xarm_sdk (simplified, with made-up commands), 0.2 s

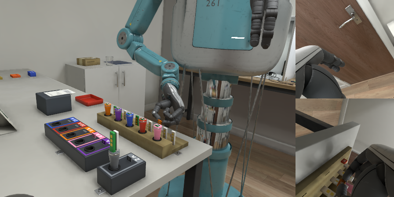R 327 -140 46, 81 -35 -48, 29 94 -19, 3, tips 18 33 106, 18 59 109, 7 43 69. L 464 92 310, 0 0 -100, -100 0 0, 96, tips 15 12 123, 21 -106 124, 4 -106 125. Base. Camera 947 70 313, -89 -36 -28, -39 92 4
right.set_servo_cartesian([327.0, -139.6, 46.4, -158.0, 59.1, -178.3])
right.set_gripper_position(27)
right.move_thumb(18.1, 32.9, 106.4)
right.move_index(18.1, 58.5, 108.6)
right.move_middle(6.5, 43.4, 68.5)
left.set_servo_cartesian([463.5, 92.2, 309.9, 180.0, 0.0, -90.0])
left.set_gripper_position(850)
left.move_thumb(15.2, 12.0, 123.1)
left.move_index(21.2, -105.7, 124.2)
left.move_middle(4.1, -106.2, 125.3)
base.move(0.0, 0.0, 0.0)

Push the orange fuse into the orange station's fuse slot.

right.set_servo_cartesian([327.9, -139.6, 33.1, -158.1, 58.9, -178.3])
right.set_gripper_position(0)
right.move_thumb(17.9, 35.3, 105.2)
right.move_index(18.4, 55.6, 106.6)
right.move_middle(6.5, 43.4, 68.9)
left.set_servo_cartesian([463.7, 92.1, 309.8, 180.0, 0.0, -90.0])
base.move(0.0, 0.1, 0.0)
